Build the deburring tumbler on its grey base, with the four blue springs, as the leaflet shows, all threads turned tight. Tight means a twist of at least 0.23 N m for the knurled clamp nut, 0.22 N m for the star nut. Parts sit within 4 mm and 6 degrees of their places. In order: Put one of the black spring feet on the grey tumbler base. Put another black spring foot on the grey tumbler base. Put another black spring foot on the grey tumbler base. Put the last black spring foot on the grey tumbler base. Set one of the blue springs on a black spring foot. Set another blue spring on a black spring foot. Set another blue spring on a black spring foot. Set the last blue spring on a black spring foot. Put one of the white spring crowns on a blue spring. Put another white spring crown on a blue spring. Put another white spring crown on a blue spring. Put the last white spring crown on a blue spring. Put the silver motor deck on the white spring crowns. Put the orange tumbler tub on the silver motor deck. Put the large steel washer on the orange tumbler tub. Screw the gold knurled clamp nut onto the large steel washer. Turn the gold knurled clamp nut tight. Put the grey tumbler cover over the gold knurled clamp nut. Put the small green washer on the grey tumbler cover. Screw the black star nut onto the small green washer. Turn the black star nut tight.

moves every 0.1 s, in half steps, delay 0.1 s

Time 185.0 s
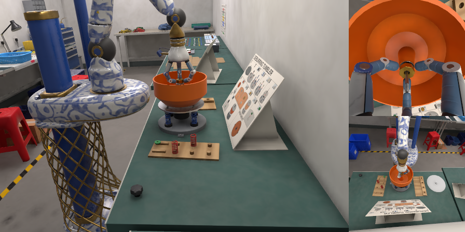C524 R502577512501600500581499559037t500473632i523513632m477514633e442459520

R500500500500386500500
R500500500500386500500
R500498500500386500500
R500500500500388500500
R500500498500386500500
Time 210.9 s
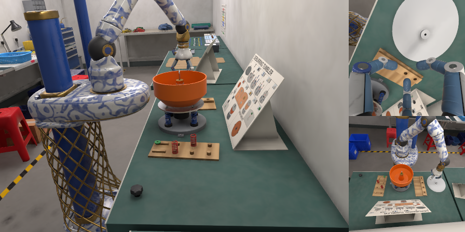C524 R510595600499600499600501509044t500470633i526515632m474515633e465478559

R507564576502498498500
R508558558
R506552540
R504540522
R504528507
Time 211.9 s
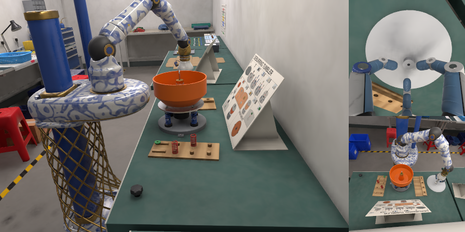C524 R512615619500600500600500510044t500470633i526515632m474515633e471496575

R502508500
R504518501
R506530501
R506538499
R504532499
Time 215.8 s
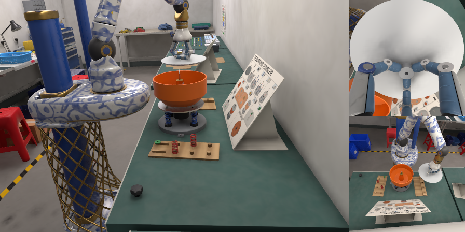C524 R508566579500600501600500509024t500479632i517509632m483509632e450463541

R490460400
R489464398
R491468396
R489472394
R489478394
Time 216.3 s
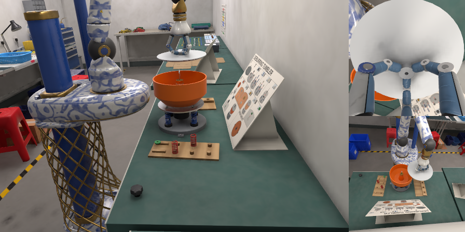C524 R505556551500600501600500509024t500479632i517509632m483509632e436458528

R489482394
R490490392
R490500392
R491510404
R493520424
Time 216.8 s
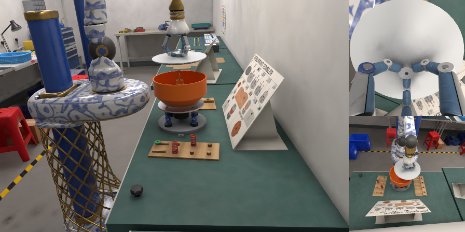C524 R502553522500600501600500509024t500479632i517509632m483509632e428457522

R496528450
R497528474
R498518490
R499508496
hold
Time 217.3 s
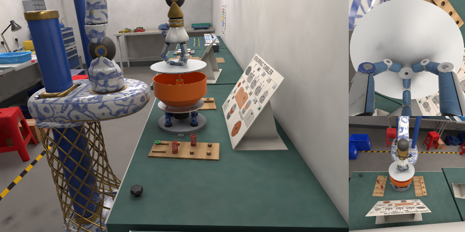C524 R501559513500600500600500509024t500479632i517509632m483509632e430457521

hold
hold
R500500502
R502504502
R504508501
R502510500
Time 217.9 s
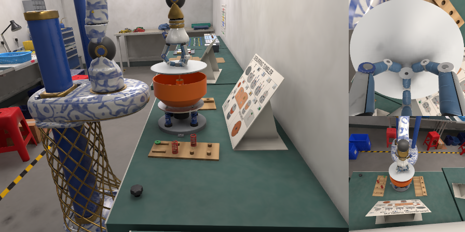C524 R502560513500600500600500509024t500479632i517509632m483509632e431457521

R500510500
R500510500
R500510500
R500510500
R500510500
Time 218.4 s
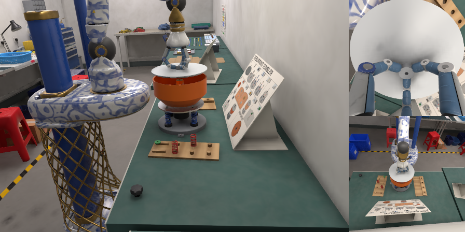C524 R502564513500600500600500509024t500479632i517509632m483509632e433457522

R500510500
R500510500
R500510500
R500510500
R500510500
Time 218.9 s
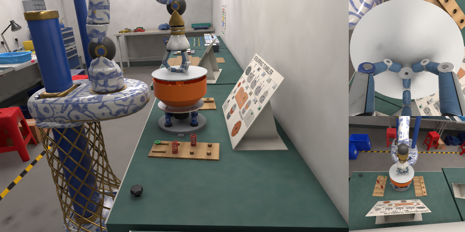C524 R502567513500600500600500509024t500479632i517509632m483509632e435458522

R498510500
R498510500
R500510500
R500510500
R500510500
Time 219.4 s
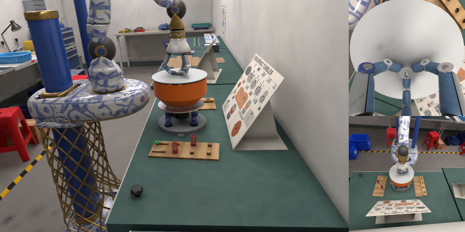C524 R502570513500600500600500509024t500479632i517510632m483509632e437458522

R500510500
R500506500
R500498500t500512492i484491489m518491488
hold
hold
hold
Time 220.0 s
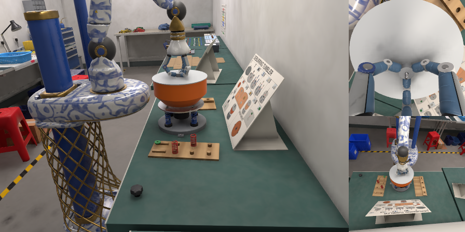C524 R502571513500600500600500509024t500479632i517509632m483510632e438458523

hold
hold
R500500500500498500500t500510494i487493492m515493491
R500500500500496500500t500504498i495497497m506497497
R498498500t500499500i500500501m500500501
R500492500500498500500i501500500m499500500
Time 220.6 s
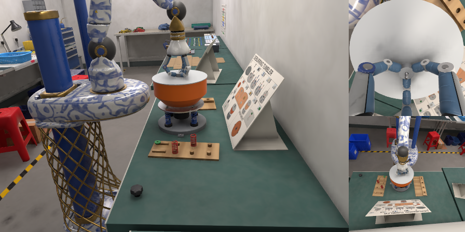C524 R502571513500600500599500510024t500479632i517510632m483510632e438458523

R500476500t500498500i502501500m499501500
R500458498t500498500i502501499m499501499
R494440493t500495500i504503499m495503499
R490436480500502500500i505503500
R475450450500508500500
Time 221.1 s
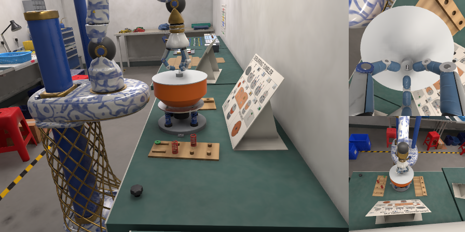C524 R501562512500600500599500511031t500476632i520511632m480511633e432457522

R460472423500512502500
R453490412500514502500m499501500
R453500410500516500500
R453512410498516500500
R453520410498516502500
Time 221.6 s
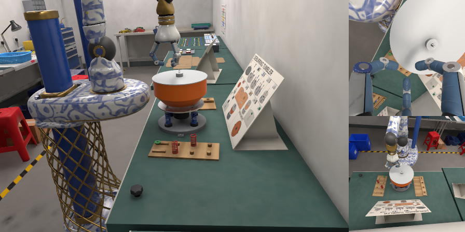C524 R491555493501600501600499500039t500472632i524513632m476514633e422457519

R455532411498516502500
R458544417498516500500
R463562430498514500500
R470578445498514500500
R483592465
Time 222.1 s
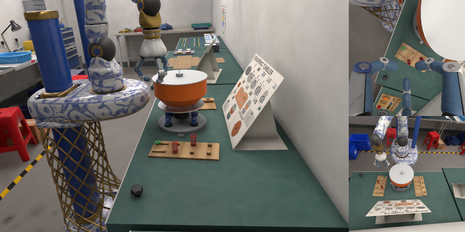C524 R479566470501600501599500486039t500472632i524513632m476514633e430457516

R493600485498504500500
R497604496
R498604500498500500500
R498604500
R498602500498500500500
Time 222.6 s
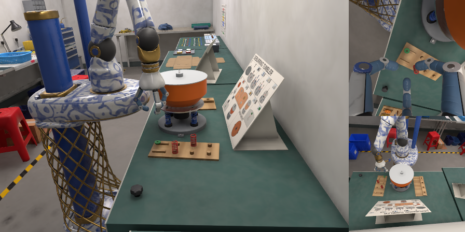C524 R477592465500600501598500482039t500472632i524513632m476514633e454464508

R498586500
R500568500
R500548502
R500532502
R498514500
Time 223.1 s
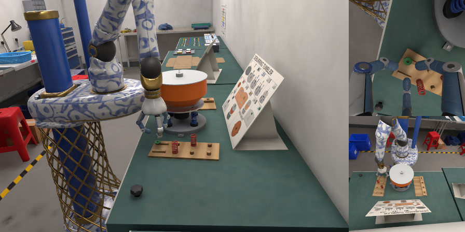C524 R477614465500600500598500482039t500472632i524513632m476514633e466475493

hold
R500500500
hold
hold
hold
R502514500500498500500t500502500i498500499m502499499
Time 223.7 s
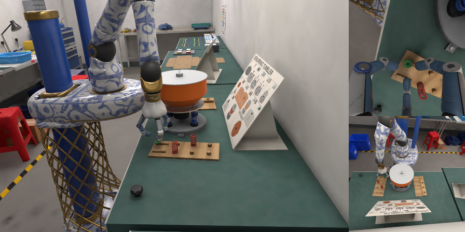C524 R477616465500600500598500482039t500472632i524513632m476514633e467476491

R504528499t500506498i493496496m507496496
R502530500t500502500i498499500m502499500
R500524502t500505498i493496497m507496497
R498514500t500499501i502501502m498501502
R500508500i502501502
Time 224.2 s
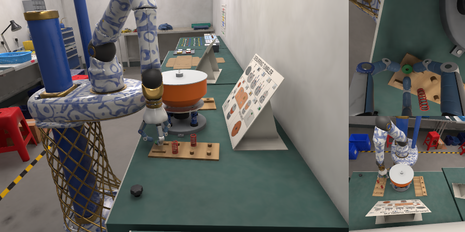C524 R477622466500600500598500482028t500477631i518511630m481511630e469481486

R500504500
hold
hold
Rt500505500i496498500m504498500
hold
Ri496498500m504498500
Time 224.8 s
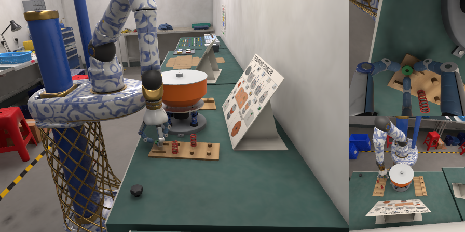C524 R477623465500600500598500482029t500478632i520511633m480512632e469481485

Rt500503500i496498500m504498500
Ri496498500m504498500
Rt500503500i496497500m504497500
Rt500503500i496497500m504497500
Rt500499500i499499499m501499499
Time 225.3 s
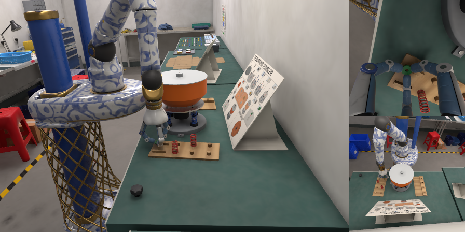C524 R477623465500600500598500482019t500482632i515508633m485509633e469481485

Rt500501498i497498497m503498497
Rt500502498i495498497m504498497
R500496500t500504498m504498498
R500488500i496498498
R500476500
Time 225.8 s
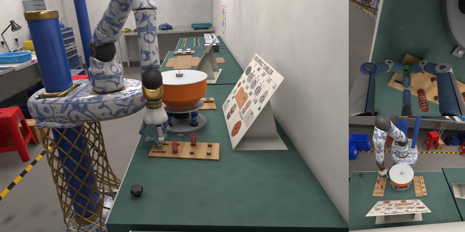C524 R477622465500600500598500482018t500482632i513509632m486508632e469481485

R500464500
R500444500
R500418500
R500400502
R500396502
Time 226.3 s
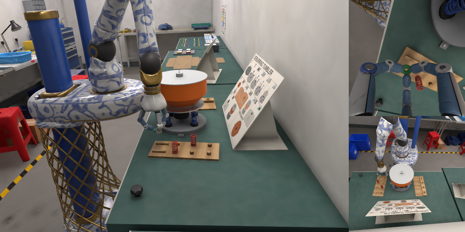C524 R477606465500600500598500482018t500482632i513509632m486508632e464472497

R502396500i497496498
R502398498
R503398504
R507400513
R516408529
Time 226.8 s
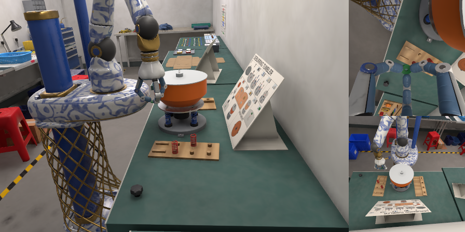C524 R478578466500600500598500482017t500482632i514508633m486508632e444460513

R527420550
R536434568502500500500
R543450579
R546464585
R547474590
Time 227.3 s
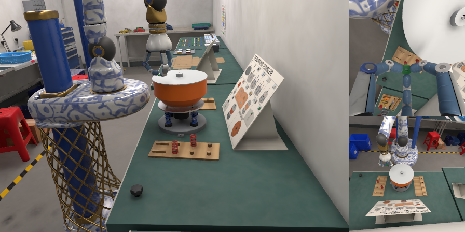C524 R486559483500600500598499482017t500482632i514508633m486508632e425457518

R547482592
R547488592
R544496585
R537504570
R527508552
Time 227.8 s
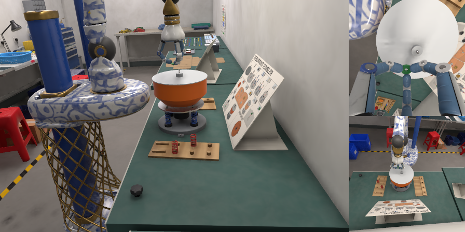C524 R498556506500600500598500482017t500482632i514508633m486508632e426457520

R517512533
R508512517
hold
R500500502
R500498500500500500500
hold
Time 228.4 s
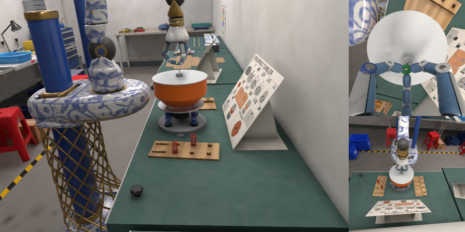C524 R501558513500600500598500482017t500482632i514508633m486508632e430457521

R502504500
R502514502
R502520502
R502520500
R502514500
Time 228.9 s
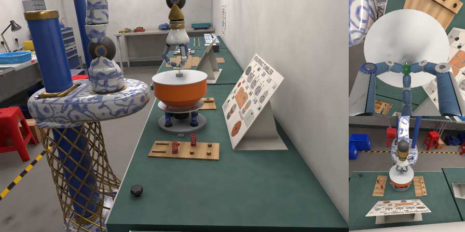C524 R502562513500600500598500482017t500482632i514508633m486508632e432457522

hold
Rt500503499i496497497m503497498
hold
hold
hold
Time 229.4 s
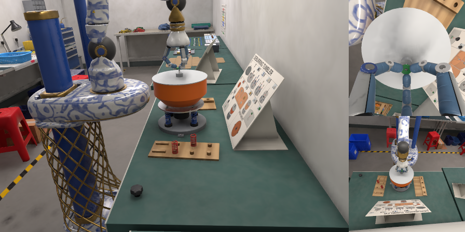C524 R502563513500600500598500482017t500482633i514508632m486508632e433457522

R500502498
R500504498
R500508500
R500510500
R500512500
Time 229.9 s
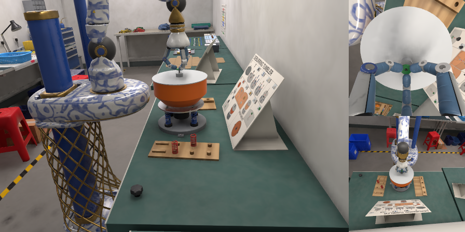C524 R502564513500600500598500482017t500482633i514507632m486508632e434457522

R500510500
R500510500
R500510500
R500510500
R500508500
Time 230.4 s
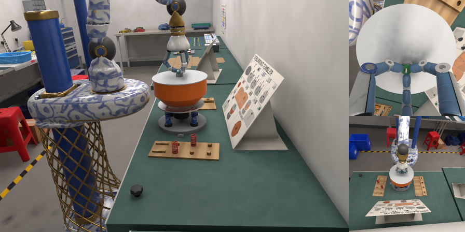C524 R502567513500600500598500482017t500482633i514507632m485508632e436458522

hold
R500500500
hold
R500500500
hold
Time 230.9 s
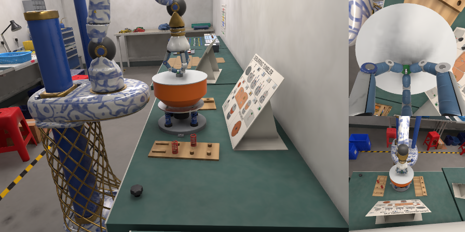C524 R502567513500600500598500482018t500482632i514507632m485508632e436458522

hold
hold
R500500500500496500500t500502499i498499499m502499499
R500500500500494500500t500501500i499500500m501500500
R500498498t500499500i501500500m499500500
R500492498t500498500i502501500m498501500
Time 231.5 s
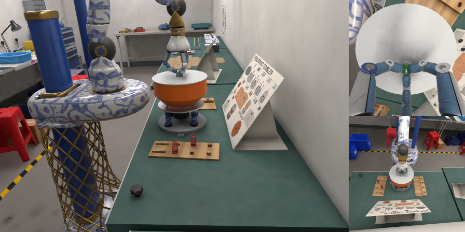C524 R502567513500600500599500485018t500482632i514507633m485508633e436458522

R500474500t500497500i503501500m497501500
R500458498t500493500i507505500m494504500
R494450479500498500500t500488501i511507500m490507500
R487454456500496500500m491506500
R479480429500490500500i506504500
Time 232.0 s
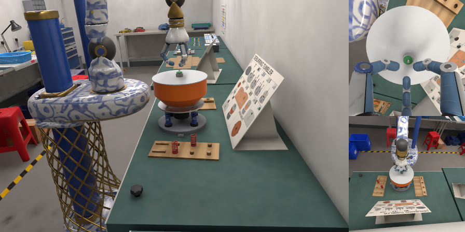C524 R501558510500600500599500486037t500472633i522512632m477513633e430457521

R471508408500482502500t500498500i503502500
R469526400498480502500t500500499
R469532400498480500500
R470538402498480500500
R470540402498480500500
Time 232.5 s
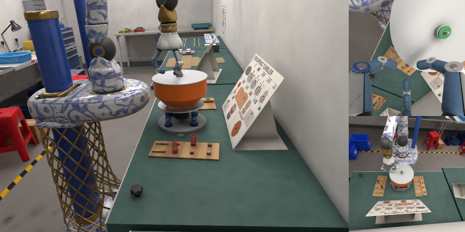C524 R493562484500600501600500502046t500469633i527515632m473515633e431457519

R472542404498480500500
R470544404498480500500
R470548404498480500500
R472548404498480500500
R472550404498480500500
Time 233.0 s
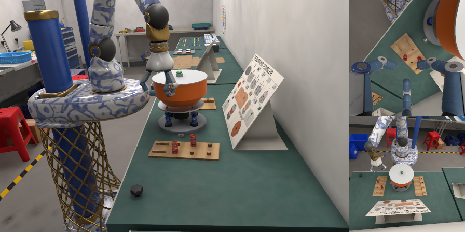C524 R485574458500600501598500521046t500469632i527515632m473515633e446461512

R473550406498480498500
R471552406498480498500
R471554406498480500500
R473554408498480500500
R475556409498480500500
